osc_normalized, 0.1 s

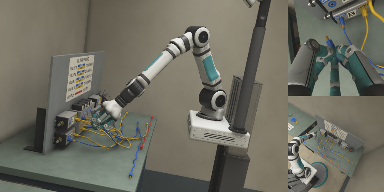R 604 324 145, 61 17 -78, -74 -23 -63, 3, tips 0 -13 139, 8 -5 147, 6 4 146, -8 5 147, -11 -4 146. Base. Camera 285 1620 565, 9 -98 -19, -98 -12 15

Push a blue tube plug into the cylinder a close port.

[0.083, -0.019, -0.019, 0.006, -0.010, -0.124, 0.57, 0.000, 0.000, 0.000, 0.000, 0.000, 0.000, 0.000, 0.000, 0.000, 0.000, 0.000, 0.000, 0.000, 0.000, 0.000, 0.000, 0.000, 0.000]
